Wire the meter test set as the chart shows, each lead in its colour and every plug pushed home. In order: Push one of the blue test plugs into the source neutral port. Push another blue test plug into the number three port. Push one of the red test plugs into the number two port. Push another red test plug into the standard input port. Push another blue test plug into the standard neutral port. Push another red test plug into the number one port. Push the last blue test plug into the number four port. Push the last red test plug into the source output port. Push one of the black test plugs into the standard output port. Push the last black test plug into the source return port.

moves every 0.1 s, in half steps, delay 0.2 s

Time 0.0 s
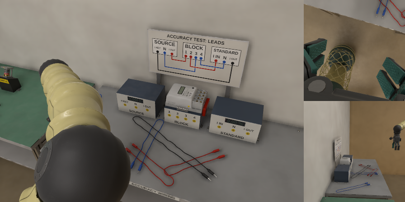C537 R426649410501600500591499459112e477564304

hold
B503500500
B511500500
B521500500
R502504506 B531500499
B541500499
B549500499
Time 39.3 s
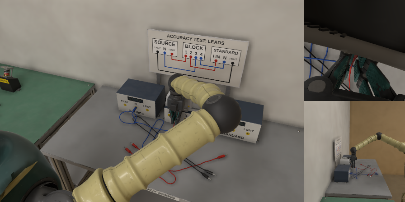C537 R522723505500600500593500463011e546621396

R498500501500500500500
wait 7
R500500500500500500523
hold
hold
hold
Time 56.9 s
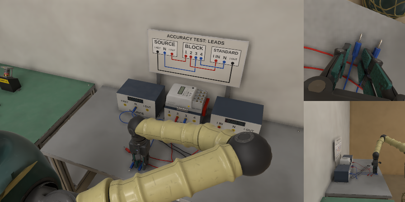C537 R479735444500600500406500534027e559631366

R500500500500500500490
R498500501500500500492
R498498501500500500492
R498498501500500500494
R500494500500500500494
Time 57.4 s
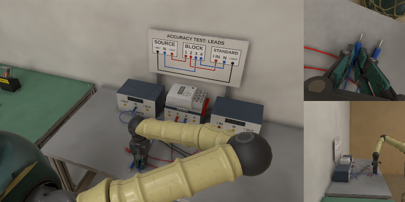C537 R479735444500600500406500534012e559631366

R500488500500500500494
R500472500500502500500
R503458500500508500500
R515444503498522501500e501484469
R529434505497540500500e503486459
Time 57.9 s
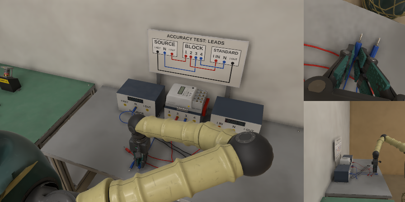C537 R479729444500600501407500536012e559629364

R550436509499560498500e505490448
R570448511499576498500e505496442
R588466512499586498500e507504441
R602480516499592498500e508510443
R613492518499594498500e508518448
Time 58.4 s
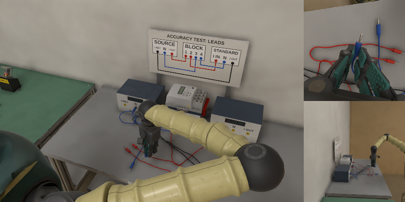C537 R495714446500600500444500583012e561627349

R619498518499594498500e505518458
R619502518499594498500e504516466
R620502517499594496500e503512475
R622500519499594496500e502510483
R622500519498596497500e501506492
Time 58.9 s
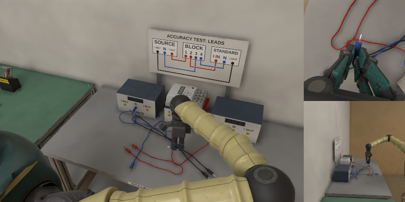C537 R524713450499600500521500598012e562632339

R620502517499596498500e500504497
R619502518500594497500e500498503
R618502517499594496500e500498513
R610506517498592497500e500498520
R603514521499590496500e499496528
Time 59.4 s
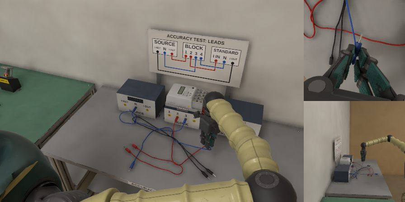C537 R561713455499600500594501535012e562633337

R591522522499582496500e499496534
R568528525500564497500
R549530530500546497500
R530526532500526497500
R518518529500512497500
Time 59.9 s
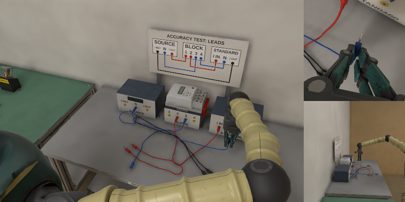C537 R582718461499600500596501472012e562633344

R509510521
R503504513
hold
hold
hold
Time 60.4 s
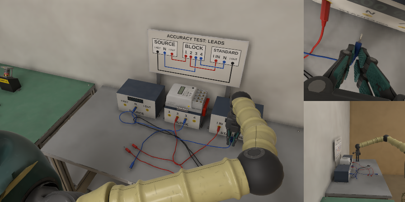C537 R586722467500600500593500463012e562632353

R503496513
R505492526
R506494531e498504530
R507496528e498504530
R508502519
R507502515
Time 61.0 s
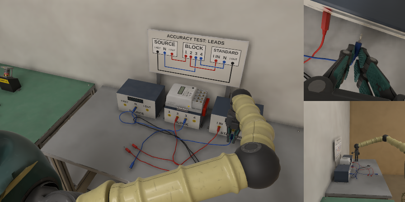C537 R587721472500600500593500463012e561632359

R503504513
R503502510
R502502506
R500502503
hold
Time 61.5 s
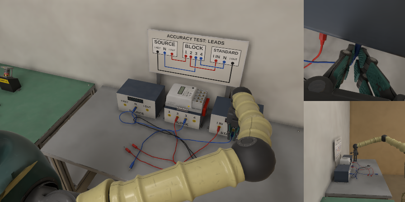C537 R589722475500600500593500463011e560632363

hold
R502500509
R506500513
R506500518
R506500518
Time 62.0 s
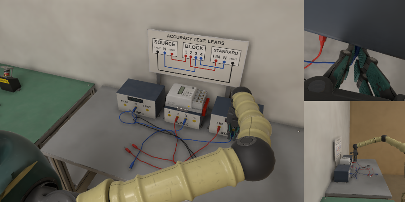C537 R589722476500600500593500463011e560632363

R506500518
R508500519
R506500513
hold
R503500510
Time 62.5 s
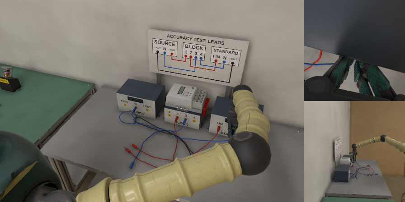C537 R590722478499600499593501463011e559632368

R502500506
R501500504
R501500504
hold
hold
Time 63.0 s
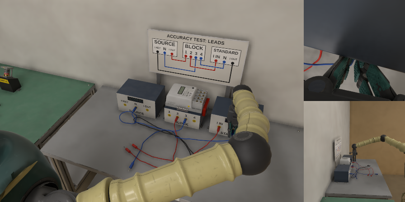C537 R590722478499600499593500463011e559632367

R498500501500500500500
hold
hold
hold
R498498501
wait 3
R499498498500500500523
hold
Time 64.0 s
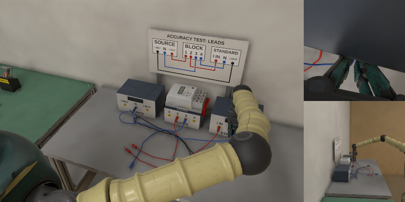C537 R590722478499600499593500463011e559632367

hold
R498500501
hold
hold
R498496501
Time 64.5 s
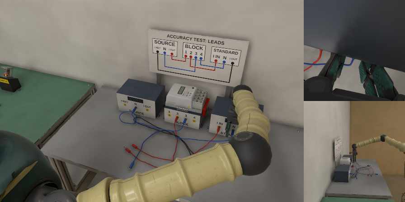C537 R590722478499600499593500463034e559632367

R498492501502500499500
R497486500
R491476492502498499500
R479466486500492500500
R461460483500484500500
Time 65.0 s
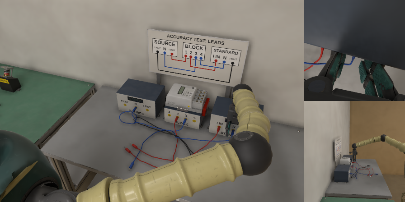C537 R590720478500600500593500463034e559631366

R439458484500478500500
R416468487500472500500e501488466
R399480488498468501500e502494473
R389492491498466501500e499492483
R382498496498466501500e498490494
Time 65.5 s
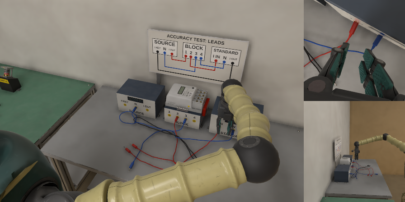C537 R571711474500600500599500485034e560626356

R377500495500468503500
R375502494500468503500
R377504495500468500500e494488515
R378502497500470500500e493490521
R377504495500470503500e491486527
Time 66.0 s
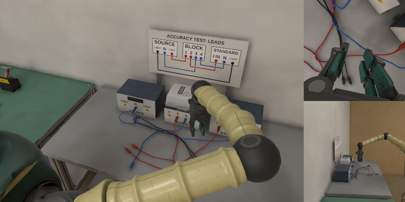C537 R539711472501600500599499516034e558623357

R377502495500468503500e491484530
R377502495500468503500e487482541
R378504494500468503500e483482546
R379504496500468503500e481484553
R382508496501470502500e479484557
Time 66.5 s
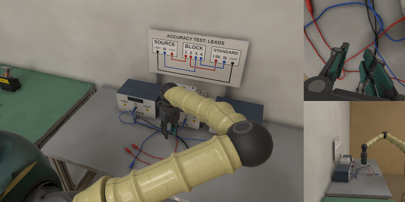C537 R506712470501600500590500545034e555618367

R389520496501470502500e477488561
R399530495498470501500e478496566
R421542496498474501500e483506559
R442552497500478503500e487516551
R466552499500484503500e494520538
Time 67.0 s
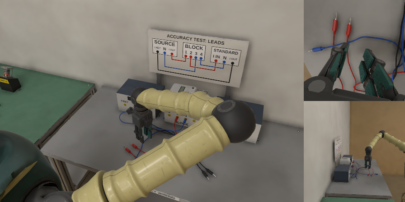C537 R480717469501600500575499566034e550615380

R482544499501492502500e497518525
R490530500e500516516
R497518500e502510506
R500506500
hold
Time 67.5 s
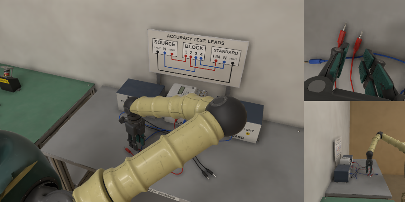C537 R473729469500600500568500573034e548619390

hold
R498500501500500500493
R497508502500502500500
R494516505500504500500
R495520504
R497520502500502500500
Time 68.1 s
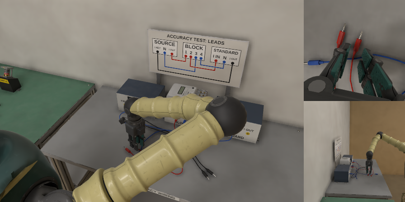C537 R472730469500600500569500572027e548620392

R498516501
R500512500
R500508500
R500506500
R500508500
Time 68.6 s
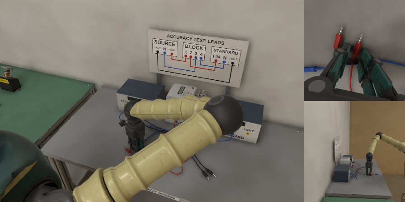C537 R472735470500600500570500571027e547621394

hold
hold
R500502500498500501472
R500500500
R499500498
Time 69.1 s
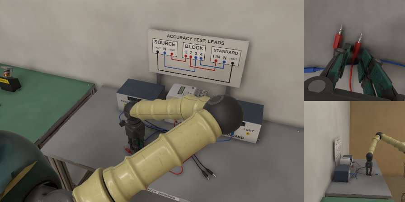C537 R472735470500600500570499571027e547621394

hold
hold
hold
R498496501e503506498
R500488500
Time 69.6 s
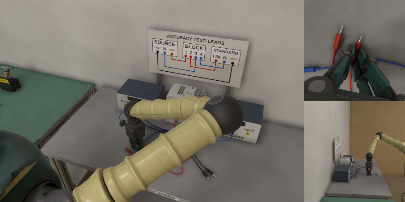C537 R472735470500600500570500571011e547621394

R500476500
R502462503500502500500
R512448509500508500500
R521442514499518498500e501478476
R536444523499532498500e503482475
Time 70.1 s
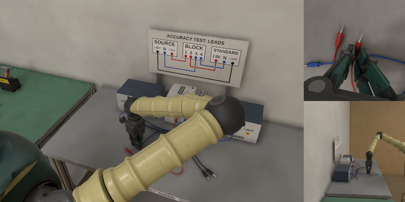C537 R473727470500600500572500569011e547617390

R546454530500546500500e503486478
R554468536500560500500e500486484
R557484537499572498500e498488494
R558494538499578498500e497494500
R561502539499578498500
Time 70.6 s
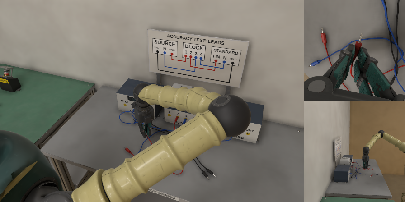C537 R486716479500600500596501527011e548614385

R561510541502568499500
R557514544502556499500e496502514
R550520544500540497500e497514522
R542524543500526497500
R530522538502514499500
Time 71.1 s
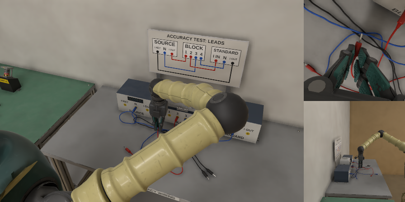C537 R501718489499600500596500472011e547613387

R516516530
R508508519
R503502510
hold
R498500501
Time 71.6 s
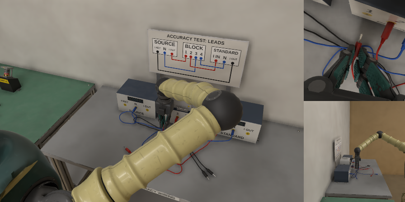C537 R507722498500600500593500463011e545616394

hold
hold
R501494512
R504492525
R507494528e494508518
R507500525
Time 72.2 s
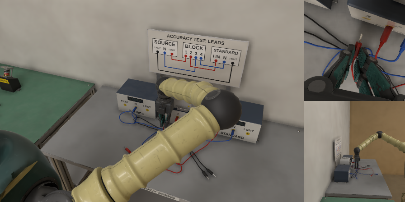C537 R508722500500600500593500463011e545616394

R508502519
R505504516
R503504513
R501504512
R503502508
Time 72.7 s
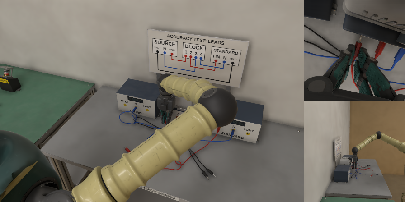C537 R510722505500600500593500463011e543618399

hold
hold
hold
R502500509
R504498515
R506500518
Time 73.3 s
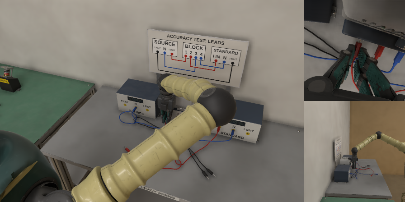C537 R510722506500600501593500463011e543618400

R506500518
R506500518
R508500519
R506500513e501508504
hold
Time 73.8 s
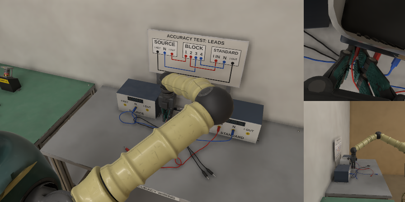C537 R511722509500600499593500463011e541619403

R503500508
R501500504
hold
R501500504
hold
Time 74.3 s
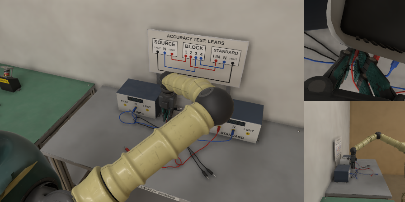C537 R511722509500600500593500463011e542619402

hold
R498500501500500500500
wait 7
R500500500500500500523
hold
hold
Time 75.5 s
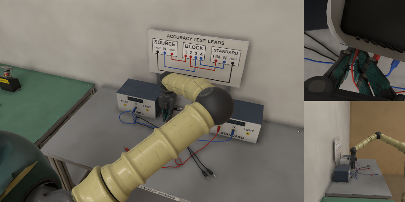C537 R511722509500600500593500463011e542619402

hold
hold
R497498500
hold
R500494500
R499488498500498500500
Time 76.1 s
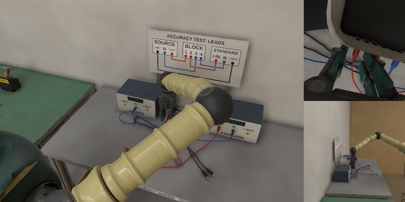C537 R511722509500600500593500463034e542619402

R495476491502494499500
R488468481502486499500
R482462471500470500500
R476464460498454501500e516494465
R470474455500436500500e520502461
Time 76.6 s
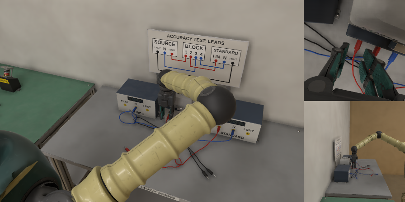C537 R510716506500600500596500471034e542616399

R466486450500422500500e520506464
R461492447498416501500e520508464
R458496444498412501500e520512467
R458500444500412500500e518512468
R458504444501410502500e518514468
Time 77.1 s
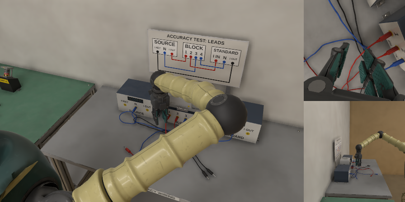C537 R499711491500600500589500546034e548617387

R460504443498410501500e518514471
R459502441498412501500e515514473
R458502444498412501500e515512473
R457504442498410501500e513514477
R458504444500410500500e511512479
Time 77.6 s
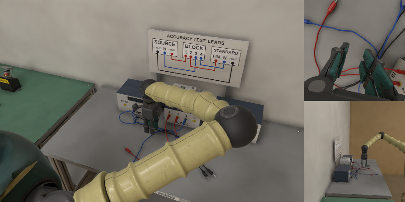C537 R488712475500600500524500597034e553620379

R458504444500412500500e511510479
R457504442498412501500e511512481
R460508443498412501500e510516484
R461516444500412500500e509516488
R461526447500416500500e508518494
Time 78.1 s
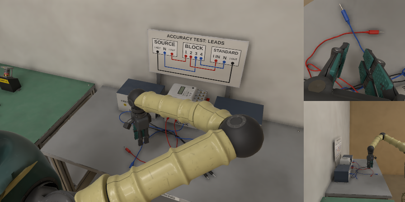C537 R477714460500600500442500582034e555624374

R466540453498428501500
R474548464498446501500
R481548476498464501500
R490540487500480500500
R495528494500490500500
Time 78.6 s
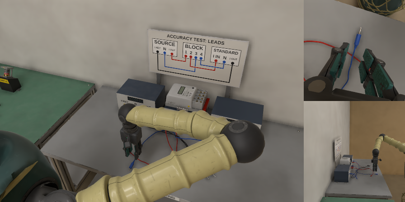C537 R469725449500600500406500534034e557629375

R499516498e506514501
R500506500
hold
hold
R499508498500508500493
